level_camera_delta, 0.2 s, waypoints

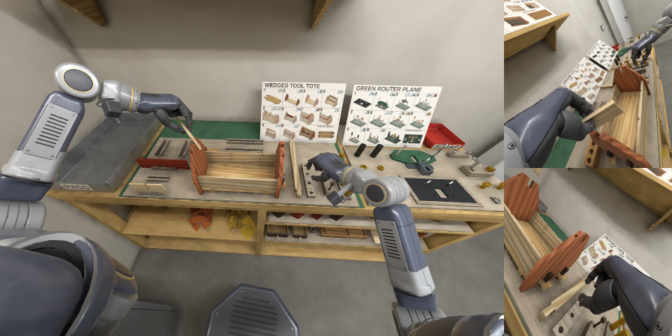R 213 463 384, -16 90 41, -39 -44 81, 11, tips 15 29 124, 15 66 125, 7 43 74, -10 40 66, -21 39 59. L -208 313 437, 28 95 11, -77 29 -57, 3, tips 15 -38 124, 23 -56 125, 7 -56 125, -10 -43 56, -22 -42 51. Base. Head 9 49. Camera 621, 0 75 66, 100 0 0

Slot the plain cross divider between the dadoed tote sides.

R500500500500500500501t500500500i499500500m500500500l500500500 L534501503505518496497t502484494i498509496m499508496r500500500l501501501 B500500500
